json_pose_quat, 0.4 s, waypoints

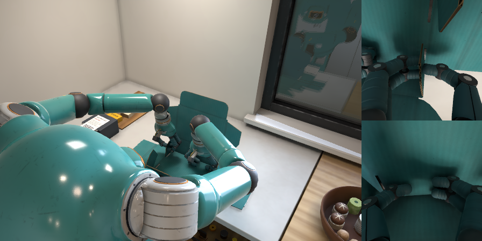R 544 -43 3, 16 1 -99, 0 100 1, 31, tips 0 -24 129, 12 24 129, -12 23 131. L 529 108 42, 14 -6 -99, -5 100 -6, 0, tips 0 9 127, 12 -7 132, -12 -6 129. Base. Camera -271 -451 847, 70 44 -56, 53 -85 1
{"right": {"position": [0.544, -0.043, 0.003], "rotation": [0.082, 0.002, 0.997, 0.006], "gripper": 0.031, "thumb": [0.000, -0.024, 0.129], "index": [0.012, 0.024, 0.129], "middle": [-0.012, 0.023, 0.131]}, "left": {"position": [0.529, 0.108, 0.042], "rotation": [0.067, -0.025, 0.997, -0.031], "gripper": 0.000, "thumb": [0.000, 0.009, 0.127], "index": [0.012, -0.007, 0.132], "middle": [-0.012, -0.006, 0.129]}, "base": [0.000, 0.000, 0.000]}

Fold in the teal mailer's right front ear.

{"right": {"position": [0.545, -0.046, -0.012], "rotation": [0.083, 0.005, 0.997, -0.004], "gripper": 0.041, "thumb": [0.000, -0.026, 0.130], "index": [0.012, 0.040, 0.139], "middle": [-0.012, 0.024, 0.131]}, "left": {"position": [0.527, 0.105, 0.033], "rotation": [0.058, -0.024, 0.998, -0.033], "thumb": [0.000, -0.003, 0.121], "index": [0.012, 0.007, 0.121], "middle": [-0.012, 0.003, 0.125]}}
